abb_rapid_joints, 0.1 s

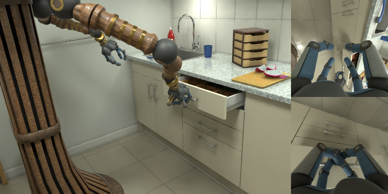R joints 43 63 -119 86 29 -41 15, 763 -145 769, 52 17 -84, 34 86 39, 0, tips 0 3 131, -1 6 151, -13 5 151, 4 -9 153. L joints 82 84 -117 136 31 -61 -63, 580 358 1019, 57 0 -82, 58 71 41, 57, tips 0 39 179, 38 0 179, 0 -39 179, -38 0 179. Torso joints 455. Base. Camera -214 -1323 1413, 47 81 -35, 84 -53 -8
T_ROB_R: MoveAbsJ [42.8,63.0,-118.7,86.4,29.0,-40.5,15.2], vmax, fine, tool0;
T_ROB_R: g_MoveTo 0.0;
T_ROB_R: Set_thumb [0.0,3.1,131.4];
T_ROB_R: Set_index [-0.8,6.3,151.3];
T_ROB_R: Set_middle [-12.9,4.8,151.4];
T_ROB_R: Set_ring [3.8,-8.7,153.1];
T_ROB_L: MoveAbsJ [82.2,84.2,-117.4,136.4,31.2,-61.0,-63.0], vmax, fine, tool0;
T_ROB_L: g_MoveTo 57.5;
T_ROB_L: Set_thumb [0.0,38.5,178.6];
T_ROB_L: Set_index [38.1,0.1,178.8];
T_ROB_L: Set_middle [0.0,-38.5,178.7];
T_ROB_L: Set_ring [-37.8,0.2,179.0];
Set_torso [455.3];
Set_base [0.0,0.0,0.0];

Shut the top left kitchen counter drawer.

T_ROB_R: MoveAbsJ [40.2,64.0,-117.9,82.7,32.4,-38.8,13.7], vmax, fine, tool0;
T_ROB_R: g_MoveTo 15.6;
T_ROB_R: Set_thumb [0.0,-9.7,157.4];
T_ROB_R: Set_index [17.2,-3.7,28.3];
T_ROB_R: Set_middle [-16.9,33.8,21.4];
T_ROB_R: Set_ring [-33.2,-6.7,23.1];
T_ROB_L: MoveAbsJ [82.2,84.3,-117.3,136.5,31.4,-60.9,-63.0], vmax, fine, tool0;
T_ROB_L: g_MoveTo 57.4;
T_ROB_L: Set_thumb [0.0,38.6,178.6];
T_ROB_L: Set_index [37.7,0.1,178.8];
T_ROB_L: Set_middle [0.0,-38.6,178.7];
Set_torso [454.0];
Set_base [-0.2,0.2,0.0];
